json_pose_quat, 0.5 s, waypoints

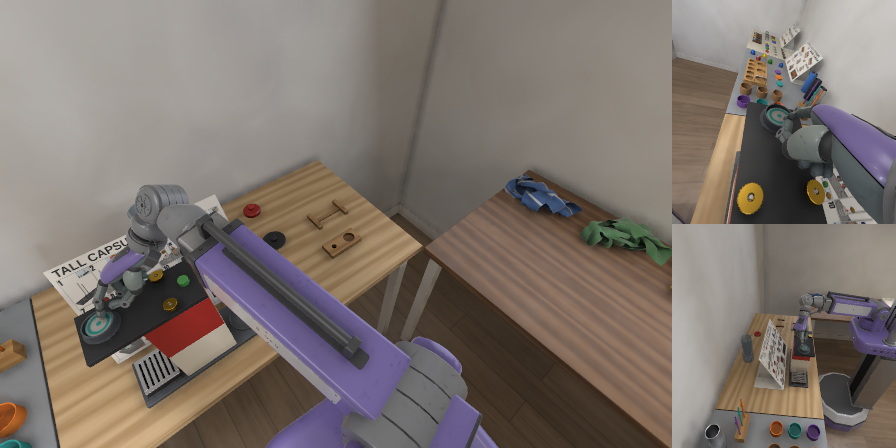R 495 292 306, -25 10 -96, 35 94 0, 0, tips 33 78 94, 30 109 116, 6 29 74, -8 26 69, -19 29 65. Base. Camera 21 129 894, 55 -36 -75, -55 -84 0
{"arm": {"position": [0.495, 0.292, 0.306], "rotation": [0.132, -0.176, -0.975, -0.026], "gripper": 0.000, "thumb": [0.033, 0.078, 0.094], "index": [0.030, 0.109, 0.116], "middle": [0.006, 0.029, 0.074], "ring": [-0.008, 0.026, 0.069], "little": [-0.019, 0.029, 0.065]}, "base": [0.000, 0.000, 0.000]}

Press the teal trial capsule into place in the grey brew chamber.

{"arm": {"position": [0.494, 0.309, 0.304], "rotation": [0.136, -0.173, -0.975, -0.023], "index": [0.028, 0.108, 0.116]}}
